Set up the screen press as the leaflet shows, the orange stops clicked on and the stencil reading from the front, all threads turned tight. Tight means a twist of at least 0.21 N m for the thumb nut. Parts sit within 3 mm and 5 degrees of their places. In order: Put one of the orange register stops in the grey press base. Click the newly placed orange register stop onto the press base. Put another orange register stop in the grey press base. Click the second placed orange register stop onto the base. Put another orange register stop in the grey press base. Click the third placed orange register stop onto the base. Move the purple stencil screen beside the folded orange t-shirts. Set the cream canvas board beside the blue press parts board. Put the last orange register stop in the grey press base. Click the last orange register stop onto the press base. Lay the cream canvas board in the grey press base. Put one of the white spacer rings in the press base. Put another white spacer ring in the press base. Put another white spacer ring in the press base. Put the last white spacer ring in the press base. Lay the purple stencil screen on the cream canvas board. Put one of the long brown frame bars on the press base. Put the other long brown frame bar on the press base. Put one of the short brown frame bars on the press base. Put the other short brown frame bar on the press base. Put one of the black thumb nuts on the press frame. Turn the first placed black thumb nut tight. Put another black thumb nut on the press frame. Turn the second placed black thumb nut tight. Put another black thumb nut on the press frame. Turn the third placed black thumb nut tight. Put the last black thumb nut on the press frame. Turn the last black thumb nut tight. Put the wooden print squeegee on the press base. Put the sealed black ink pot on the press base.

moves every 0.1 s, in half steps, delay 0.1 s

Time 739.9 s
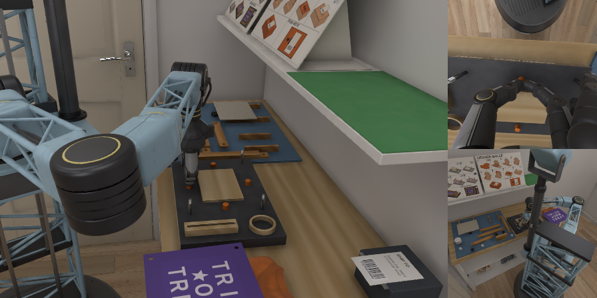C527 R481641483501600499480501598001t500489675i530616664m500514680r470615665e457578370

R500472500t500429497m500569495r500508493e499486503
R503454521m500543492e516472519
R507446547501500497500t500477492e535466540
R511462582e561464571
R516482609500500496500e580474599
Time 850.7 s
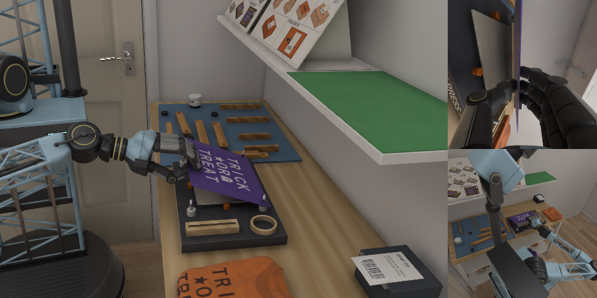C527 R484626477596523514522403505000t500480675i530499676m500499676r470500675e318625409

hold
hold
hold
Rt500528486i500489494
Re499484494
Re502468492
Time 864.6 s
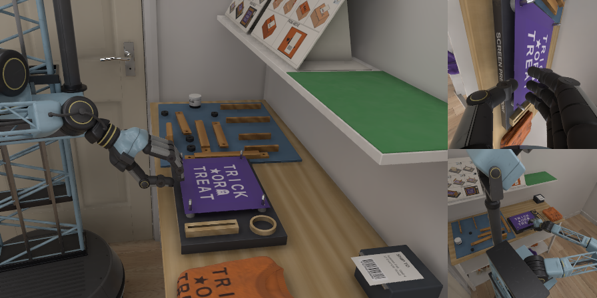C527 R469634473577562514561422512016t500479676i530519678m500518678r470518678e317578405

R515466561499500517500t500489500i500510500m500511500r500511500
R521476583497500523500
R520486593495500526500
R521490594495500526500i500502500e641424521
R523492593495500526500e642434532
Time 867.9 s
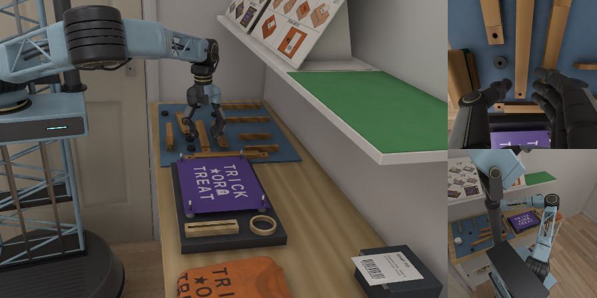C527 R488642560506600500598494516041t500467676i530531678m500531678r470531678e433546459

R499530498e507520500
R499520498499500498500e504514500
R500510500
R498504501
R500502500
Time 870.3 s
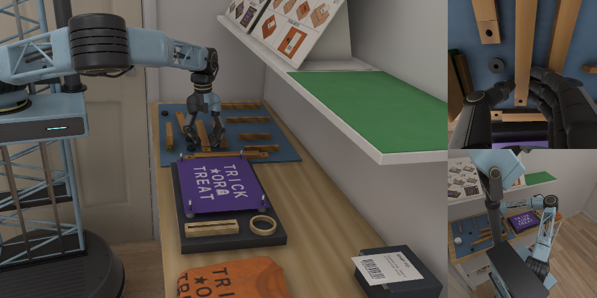C527 R488648560506600500598494516024t500475675i530522678m500523678r470522678e435549459

R509450480e483480487
R519440458e473480474
R531446423e458482457
R543460396e452494447
R550474380e453506444
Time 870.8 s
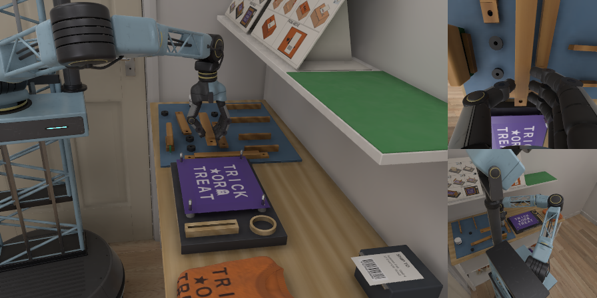C527 R493635548506600500598494517024t500475675i530522678m500522678r470522678e429544454

R551480379502498499500e455508448
R552482381e459508455
R551482379e463508461
R550482377499500498500e466510467
R549482378e471512471
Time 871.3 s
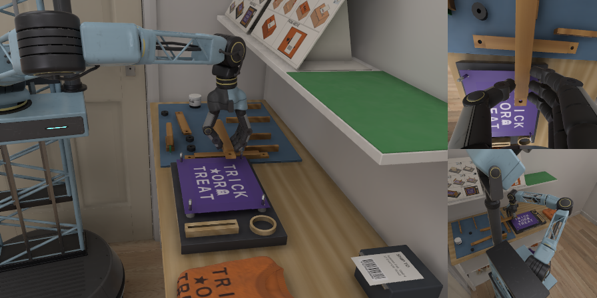C527 R508630515506600501598494517024t500475675i530522678m500522678r470522678e417546441

R550482380499500498500e477510477
R552482381e484514481
R550484384498500497500e489514486
R545486392e494514490
R537496410499498498500e499514494
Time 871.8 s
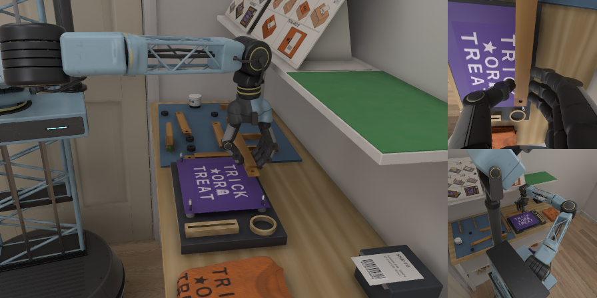C527 R522625483508600501598492518024t500475675i530522678m500522678r470522678e412550434

R529510432e502516496
R517520462e502516496
R506522487
R500518500
R498512501
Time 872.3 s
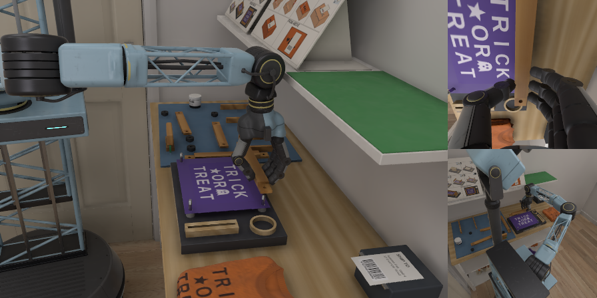C527 R527628471508600501598492519024t500475675i530522678m500522678r470522678e412555433

R500504500
hold
hold
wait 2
R498502501
R498506501
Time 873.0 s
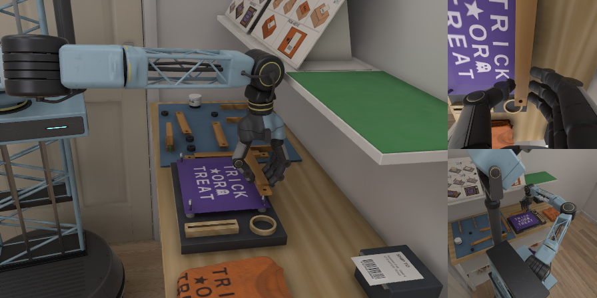C527 R527629471508600500598492519024t500475675i530522678m500522678r470522678e412555433

R500506500
R500506500
R498508501
R498510501
R500510500
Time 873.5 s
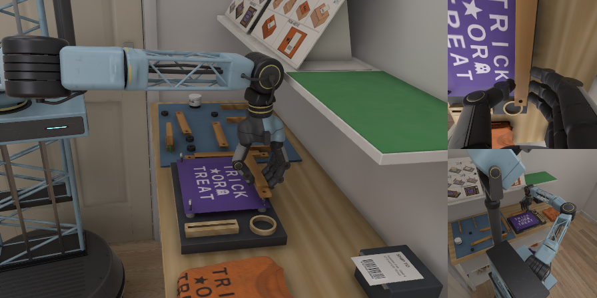C527 R527631471508600500598492519024t500475675i530522678m500522678r470522678e412556433

R500510500
R500508500
R500508500
R500510500e501512497
R500510500
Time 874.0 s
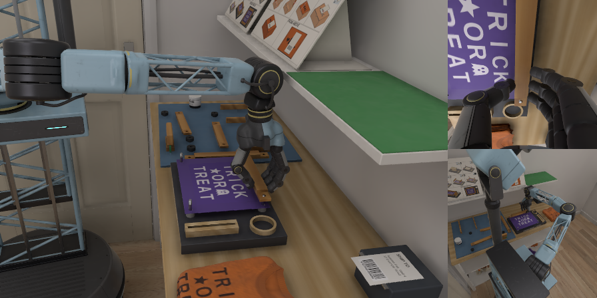C527 R527634471508600500598492519024t500475675i530522678m500522678r470522678e413557433

R500512500
R500514500
R500500500
hold
R500500500
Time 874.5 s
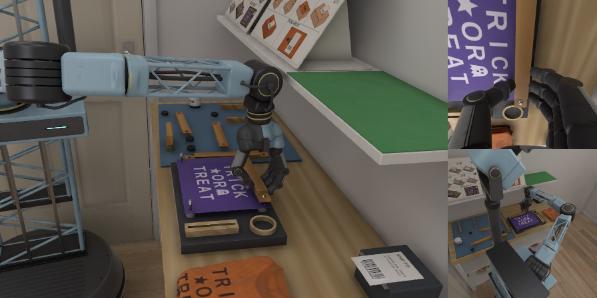C527 R527635471508600500598492519024t500475675i530523678m500523677r470522678e413558433

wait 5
R503500501
R504502500
R502502499
hold
hold
R501500497
R499502498t500516495m500491497r500490497
hold
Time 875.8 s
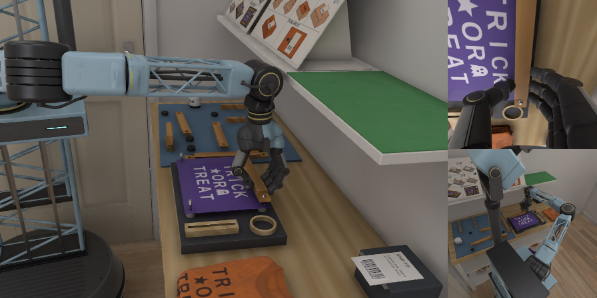C527 R527635471508600500598492519024t500475675i530523678m500523677r470522678e413558433

R500502500
hold
R501502502
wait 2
R503502501
hold
R502502499
hold
R500504500
R500508500501500497500
R500510500
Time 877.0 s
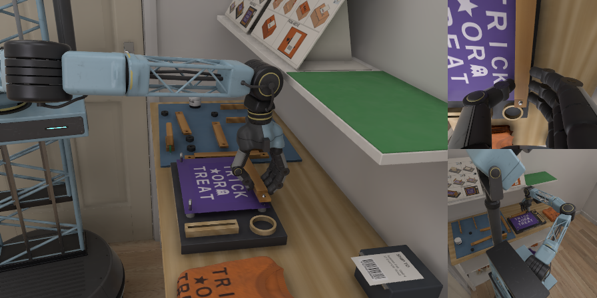C527 R527635471508600500598492519024t500474675i530522678m500522677r470522678e413557433

R500500500500500500500
hold
hold
hold
hold
hold
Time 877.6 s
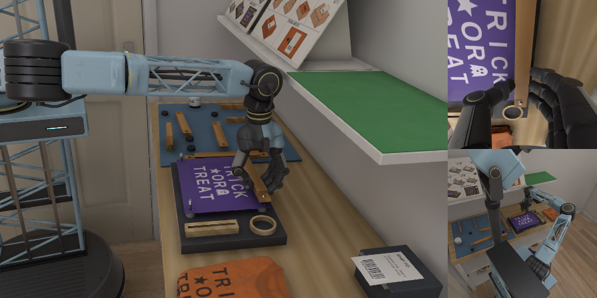C527 R527635471508600500598492519024t500474675i530522678m500522677r470522678e413557433

hold
R503500501
R504502500
R504502500
R503502498
hold
R502502496
R501502497
R499502498
R500502500
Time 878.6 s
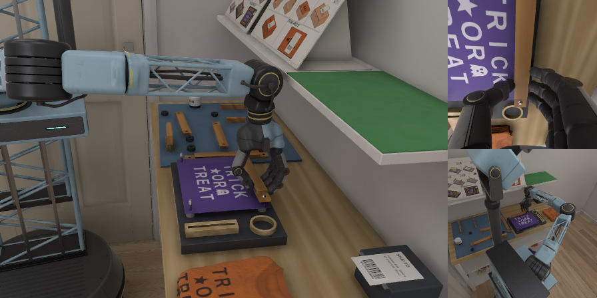C527 R527635471508600500598492519024t500474676i530522678m500522677r470522678e413557433

hold
R501502502
hold
R504502502
hold
R504502500
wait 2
R502502499
R502504499
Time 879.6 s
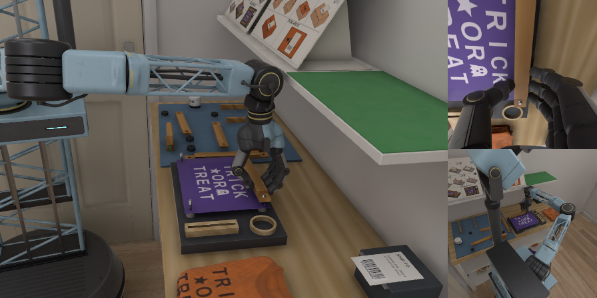C527 R527635471508600500598492519024t500474676i530522678m500522677r470522678e413557433

R502508499
R502512499
R502514499
R502500499
hold
Rm500493498
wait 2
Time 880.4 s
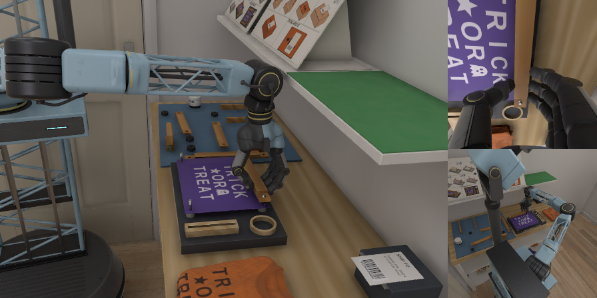C527 R528635471508600500598492519024t500474676i530522678m500522677r470521678e413556433

hold
R502498499503500498500
R502494499511500498500
R502492496513500499500
hold
R502500499
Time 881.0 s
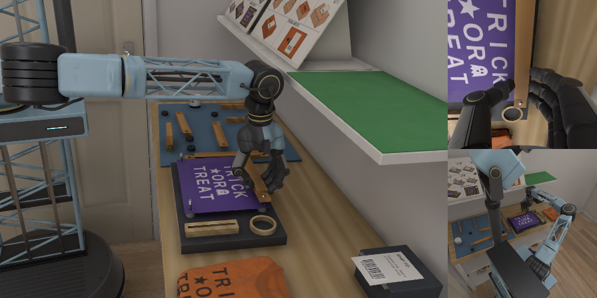C527 R528635471508599507598491518025t500474676i530521677m500522677r470521678e412558432

R503506501
R503510501
R501512502
R503516501
R502498499
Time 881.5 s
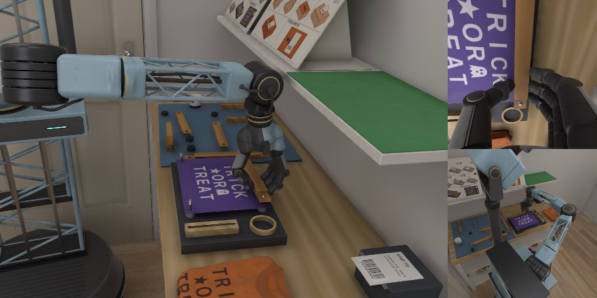C527 R528636471509599507598490518024t500474676i530521677m500522677r470521678e412559432

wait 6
R504500500
hold
hold
R503500498i500494499r500492497
hold
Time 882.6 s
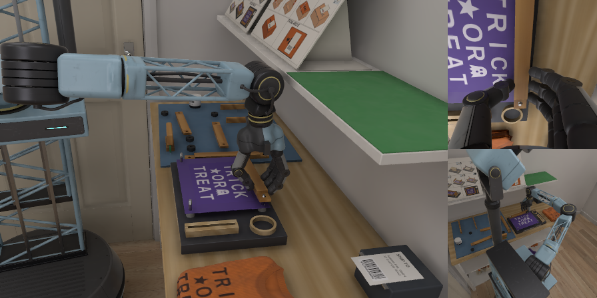C527 R528635471508599507598491518025t500473676i530521678m500522677r470521678e412558432

hold
R502500499
hold
hold
R503500501
hold
hold
R504500502
hold
R504500500
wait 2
R502502499
R503506501500500500500
R503508501
R503512501
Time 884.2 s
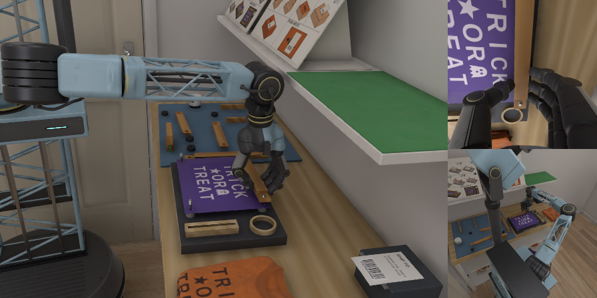C527 R528635471508599507598491518025t500473676i530521678m500522677r470521677e412558432

R502500499
hold
hold
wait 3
R504502500
R507502500
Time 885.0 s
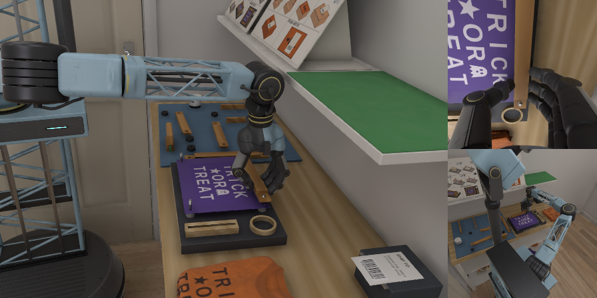C527 R528635471508599507598491518025t500473676i530521678m500522677r470521677e412558432

hold
R506502499
R505502497
hold
R502502496
hold
R502502499
hold
R503502501
R504502502
Rt500518493i500494498r500493498
R505502501
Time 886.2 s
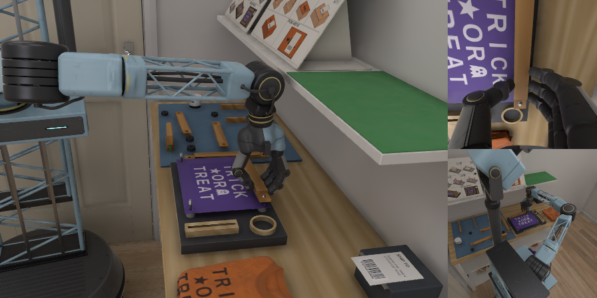C527 R528635471508599507598491518025t500473676i530521678m500521677r470521677e412558432

hold
R507502500
R506502499
R504502500
R502504499
R502506499
R504510500
R504512500
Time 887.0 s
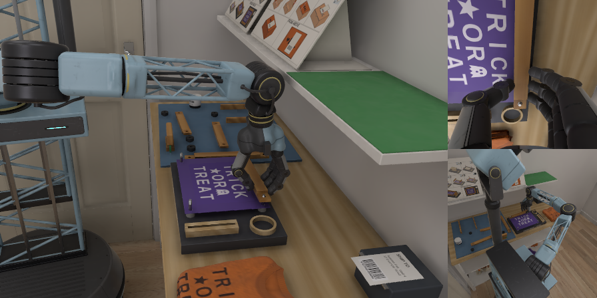C527 R528636471508599507598491518024t500473675i530521678m500521677r470521677e412558432

R502500499
hold
hold
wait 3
R504500500
R503496498504500500500
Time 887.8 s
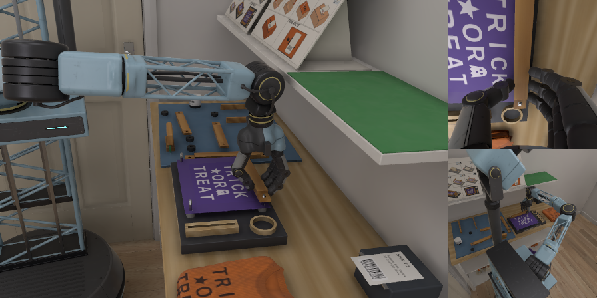C527 R528635471508599507598491518025t500473675i530521678m500521677r470521678e412557432

R504492495510498501500
R504492495510500501500
R502498496504500500500
R503504498t500519494i500497499
R503508498
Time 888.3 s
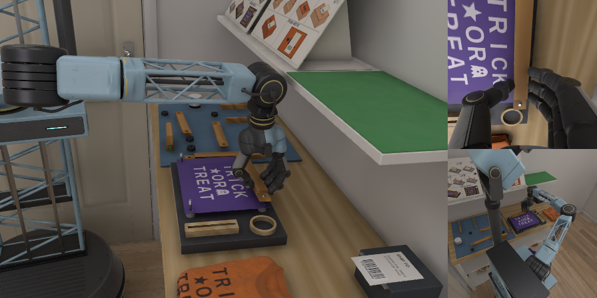C527 R528635471507599513598491518025t500473675i530518677m500521677r470521678e412559431

R503510498
R503512498
R503512498
R504512500
R504510500
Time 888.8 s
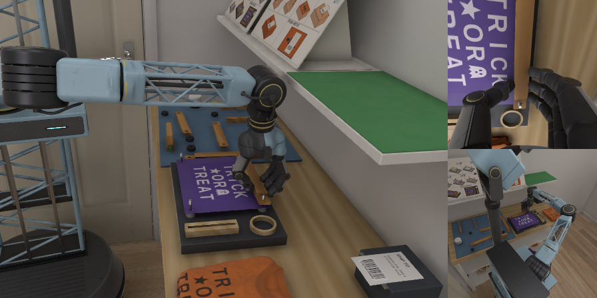C527 R528637470507599513598491518024t500474675i530519677m500522677r470521678e412560431

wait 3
R504504500
R507504500
Rt500518494i500498500r500492497
R506504499
hold
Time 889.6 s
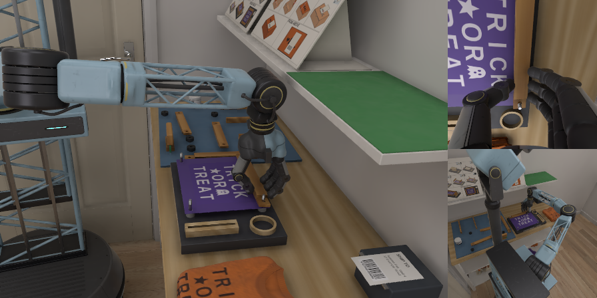C527 R528638470507599513598491518024t500474676i530518677m500521677r470521678e412560431

hold
R503504498
hold
R504502500
R503502501
Re502506499
R504502502
R505502501
hold
R507502500
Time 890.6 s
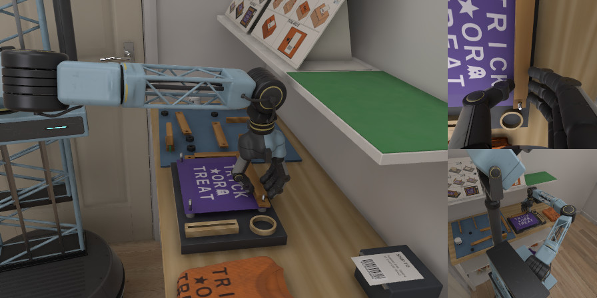C527 R528638470507599513598491518024t500474676i530519677m500521677r470521678e412561431

hold
hold
R504502500
hold
Ri500499500
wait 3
R507502500
R510502501
R509502499
hold
R508502498
R505502497
hold
R504502500
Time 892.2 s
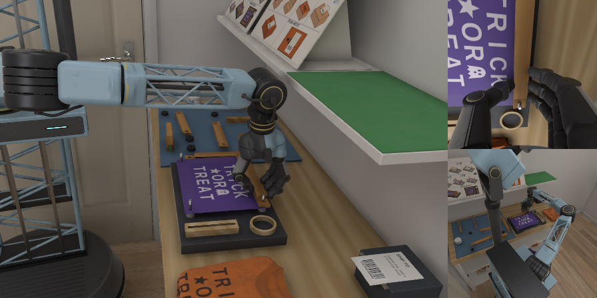C527 R528638470507599513598491518024t500473676i530518677m500521677r470521678e412561431

hold
R504504502t500519493i500500501r500492497
hold
R507502503
hold
R508502502
hold
R509502499
R507502500
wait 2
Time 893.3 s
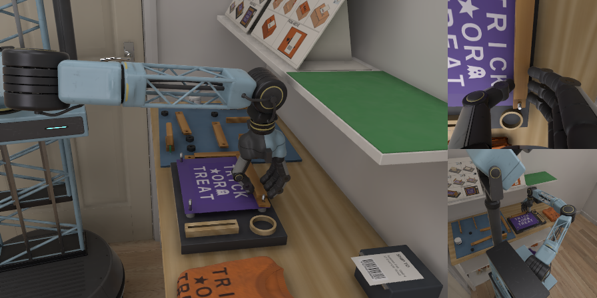C527 R528638470506599513598491518024t500473676i530519677m500521677r470521678e412561431

R507504500t500513496m500496499r500495498
Rt500503499m500499500r500499500
Rt500499500i500501500m500501500r500501500
R507502500
Rt500501500i500502500m500502500r500502500
Rt500501500i500502500m500502500r500502500
Rt500499499i500504500m500504500r500504500
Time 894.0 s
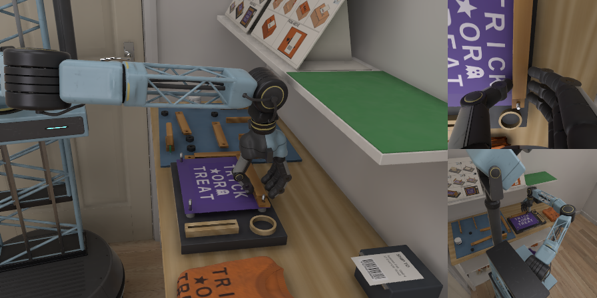C527 R529638471507599513598491518029t500469676i530520678m500522677r470522678e413561432

Rt500497499i500508500m500506500r500507500
Ri500508500m500506500
Rt500499500m500503501r500503501
R497502499t500498500i500504501m500504501r500503501
R495502499t500497500r500502500
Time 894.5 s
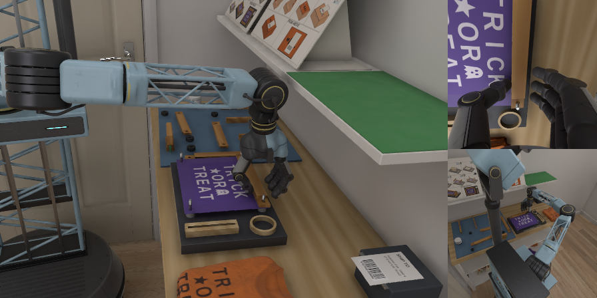C527 R529638471507599513598491518038t500466675i530528678m500528677r470529678e413561432

R492498498i500502500
R493490497
R497478499t500499501e495494499
R498472501t500502500e498492501
R499480503
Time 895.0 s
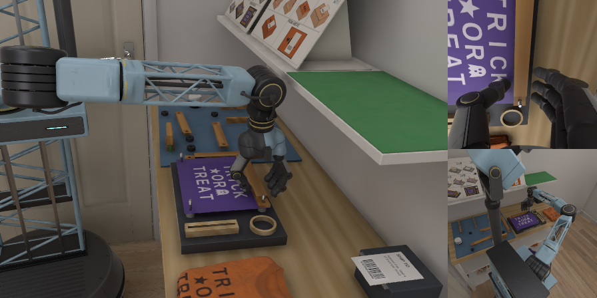C527 R528636470507599512598491518043t500464675i530531678m500531678r470531678e411559431

R501490502
Rt500502500
hold
R498498501
R496492505500496500500
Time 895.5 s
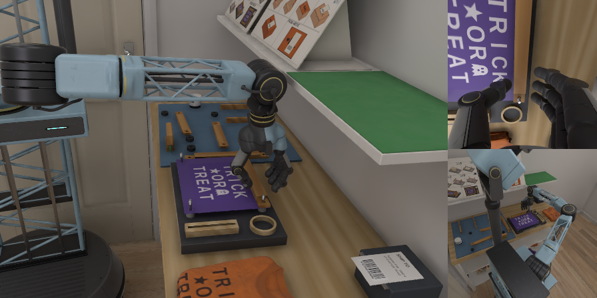C527 R528633470507599512598491518041t500467676i530531678m500531678r470531678e411558431

R494484513499492498500
R484482535496478498500
R470484560492462498500e497484502
R458490583489446497500e500486504
R450496595489436497500e501486506
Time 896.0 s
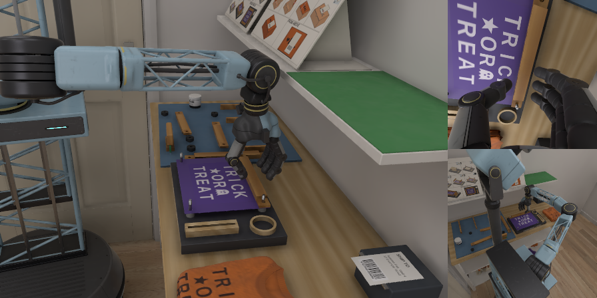C527 R523630480507599510592490539040t500467676i530531678m500531678r470531678e410555432

R447496603489432497500e509488511
R447496603487430498500e514486515
R446498604488430500500e522486522
R446496604489432502500e527490526
R446496604490432503500e532492530
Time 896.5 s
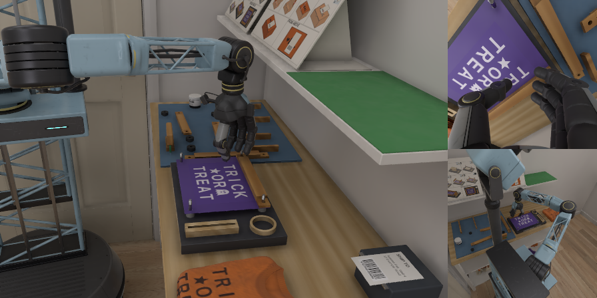C527 R508629507505600501549496587040t500467676i530531678m500531678r470531678e413551435

R447500603491432505500e537494534
R450504600491434505500e539494538
R454512590491440505500e541502538
R465528567496456505500
R480542540498474504500
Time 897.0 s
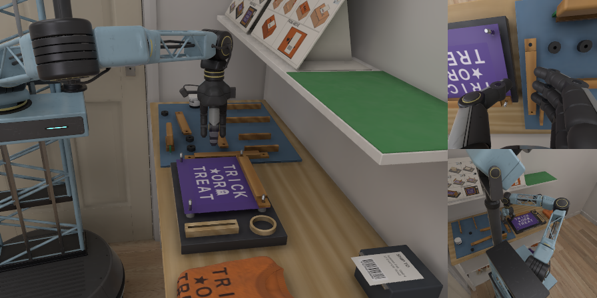C527 R495631533503600494491506599040t500467676i530531678m500531678r470531678e422549444

R491542517499488503500
R499530505e506520499
R500518500e502518496
R499510498
hold
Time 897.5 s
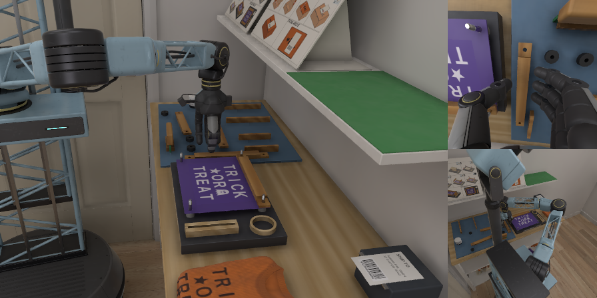C527 R493639536502600493483507598040t500467676i530531678m500531678r470531678e426554447

hold
hold
R500508500
R500518500
R500530500
R500534500
